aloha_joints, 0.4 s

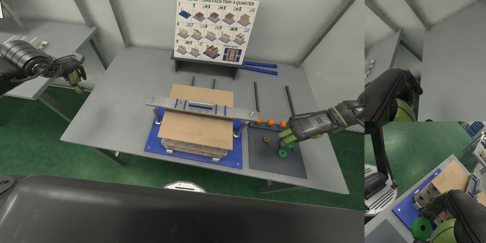R joints 76 86 -91 107 -57 72 90, 322 -349 943, 1 1 -100, -17 98 0, 30, tips 15 24 124, 24 71 125, 6 69 125, -10 42 56, -22 42 51. L joints 43 83 -45 112 -124 65 -128, 462 438 993, 0 0 -100, -94 -33 0, 28, tips 16 -17 107, 16 -77 108, 7 -43 74, -10 -40 66, -21 -40 59. Torso joints 461. Base. Camera 88 7 1413, 51 5 -86, 10 -99 0
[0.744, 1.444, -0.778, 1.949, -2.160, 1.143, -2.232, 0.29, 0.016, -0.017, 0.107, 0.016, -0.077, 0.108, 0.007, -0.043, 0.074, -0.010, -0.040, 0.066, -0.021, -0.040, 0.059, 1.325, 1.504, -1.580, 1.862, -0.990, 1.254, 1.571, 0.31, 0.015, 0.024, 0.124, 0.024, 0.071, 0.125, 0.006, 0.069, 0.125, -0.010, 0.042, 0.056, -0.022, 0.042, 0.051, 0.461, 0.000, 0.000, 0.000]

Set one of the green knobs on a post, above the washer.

[0.752, 1.444, -0.785, 1.947, -2.159, 1.142, -2.233, 0.29, 0.016, -0.017, 0.107, 0.016, -0.078, 0.108, 0.007, -0.043, 0.074, -0.010, -0.040, 0.066, -0.021, -0.040, 0.059, 1.553, 1.383, -1.496, 1.940, -0.939, 1.420, 1.851, 0.16, 0.017, 0.044, 0.119, 0.023, 0.059, 0.122, 0.005, 0.059, 0.121, -0.010, 0.044, 0.055, -0.021, 0.042, 0.051, 0.460, 0.000, 0.000, 0.000]
